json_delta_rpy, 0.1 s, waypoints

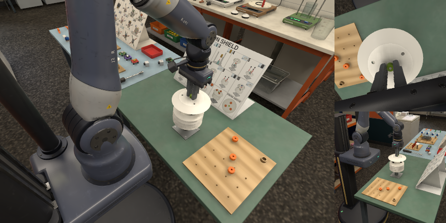R 412 -1 203, 0 0 -100, 0 100 0, 15. Base. Camera 11 -330 644, 45 52 -72, 77 -64 2

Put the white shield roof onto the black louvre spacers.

{"arm": {"position": {"x": -3.6, "y": 3.9, "z": -9.0}, "rotation": {"roll": 0.2, "pitch": 0.2, "yaw": 0.0}, "grip": 0.00}, "base": {"forward": 0.2, "left": -0.4, "turn_left": 0.0}}
